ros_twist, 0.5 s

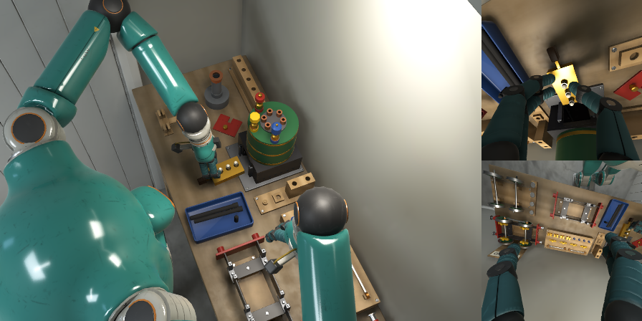R 295 -303 405, 1 0 -100, 0 100 0, 126, tips 0 -75 146, 12 74 147, -12 74 147. L 386 106 62, 14 -13 -98, 60 80 -2, 20, tips 0 19 145, 12 -18 147, -12 -17 146. Base. Camera 30 -445 1277, 31 38 -87, 80 -61 2

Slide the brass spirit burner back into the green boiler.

right_twist: {linear: {x: 0.000, y: 0.000, z: 0.000}, angular: {x: 0.00, y: 0.00, z: 0.00}}
right_gripper: {position: 0.126}
right_thumb: {thumb_x: 0.000, thumb_y: 0.000, thumb_z: 0.000}
right_index: {index_x: 0.000, index_y: 0.000, index_z: 0.000}
right_middle: {middle_x: 0.000, middle_y: 0.000, middle_z: 0.000}
left_twist: {linear: {x: -0.083, y: 0.022, z: -0.024}, angular: {x: 0.12, y: -0.11, z: -0.11}}
left_gripper: {position: 0.020}
left_thumb: {thumb_x: 0.000, thumb_y: 0.000, thumb_z: 0.000}
left_index: {index_x: 0.000, index_y: 0.000, index_z: 0.000}
left_middle: {middle_x: 0.000, middle_y: 0.000, middle_z: 0.000}
cmd_vel: {linear: {x: 0.000, y: 0.000}, angular: {z: 0.000}}
